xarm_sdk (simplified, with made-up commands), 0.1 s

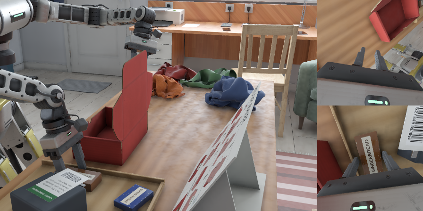R 345 -351 36, 25 -8 -97, -31 -95 0, 68. L 475 128 177, -12 -41 -90, -86 -42 31, 30. Base. Camera 579 -1168 534, -2 93 -35, 100 2 1
right.set_servo_cartesian([344.8, -351.0, 36.2, -179.9, -14.9, -18.0])
right.set_gripper_position(528)
left.set_servo_cartesian([474.6, 127.9, 177.1, 161.4, -17.3, -58.3])
left.set_gripper_position(229)
base.move(0.0, 0.0, 0.0)

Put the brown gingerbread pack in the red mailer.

right.set_servo_cartesian([344.8, -351.0, 26.2, -179.8, -14.9, -18.0])
left.set_servo_cartesian([474.7, 127.9, 176.9, 161.3, -17.3, -58.3])
base.move(0.0, -0.1, 0.0)
